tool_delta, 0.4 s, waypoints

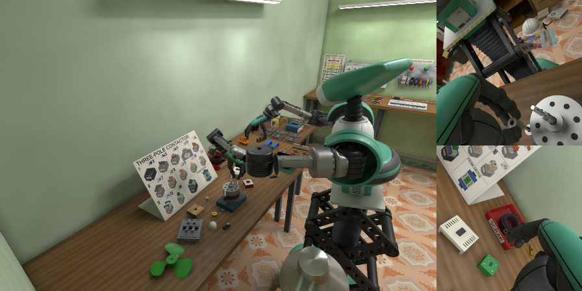R 198 570 1241, 0 100 1, -99 0 12, 88, tips 15 -5 125, 24 98 125, 7 98 126, -10 40 66, -21 39 59. L 66 648 969, 3 100 1, -95 3 31, 6, tips 15 -35 125, 24 -57 126, 6 -57 126, -10 -42 58, -21 -41 52. Base. Camera 1578, -2 44 90, 100 4 0

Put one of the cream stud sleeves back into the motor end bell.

R500500500500500500501t500499500m500500500r500500500l500500499 L500500505500500500494t500493498i499505498m500503499r500500500l500500500 B500500500
